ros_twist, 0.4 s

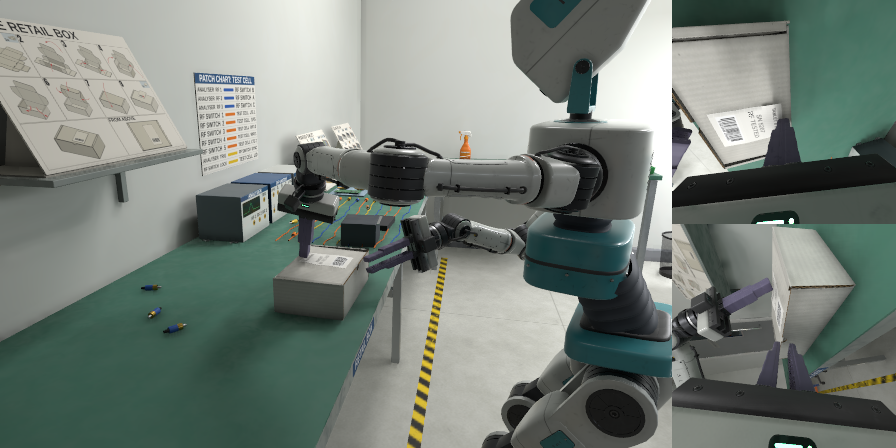R 434 228 82, 44 88 -19, -26 -8 -96, 15. L 594 273 97, 31 -26 -91, 91 37 20, 0. Base. Camera -84 1130 461, 54 -80 -26, -83 -56 -1

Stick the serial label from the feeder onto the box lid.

right_twist: {linear: {x: 0.009, y: 0.002, z: -0.052}, angular: {x: 0.00, y: 0.00, z: 0.00}}
right_gripper: {position: 0.015}
left_twist: {linear: {x: -0.042, y: -0.014, z: -0.001}, angular: {x: 0.00, y: 0.00, z: 0.00}}
left_gripper: {position: 0.000}
cmd_vel: {linear: {x: 0.001, y: 0.000}, angular: {z: 0.000}}
